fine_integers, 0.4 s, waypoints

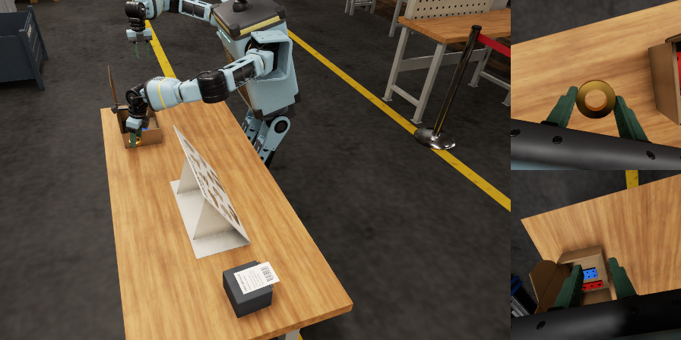R 484 -225 1093, 0 10 -100, -100 0 0, 38. L 591 264 935, 19 -9 -98, -45 -89 -1, 53. Base. Camera 593 1640 1810, -28 -73 -62, -94 33 3
48433,-22519,109291,-21687,21766,1130,3751,59116,26419,93500,30019,-7107,3179,5259,0,0,0

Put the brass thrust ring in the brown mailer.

48417,-22541,109230,-21688,21767,1138,3751,56800,13029,92573,27360,-13240,2849,4273,0,17,0
